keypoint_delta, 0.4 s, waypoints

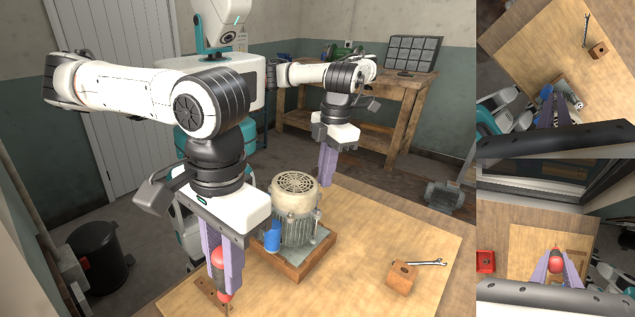R -28 337 255, 0 100 0, -70 0 71, 28. L 212 387 567, 0 100 1, 25 1 -97, 8. Base. Camera 597, -1 49 87, 100 2 0

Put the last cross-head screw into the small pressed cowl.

R501500500479499521519499482 L493517496497501505501501490 B500500500
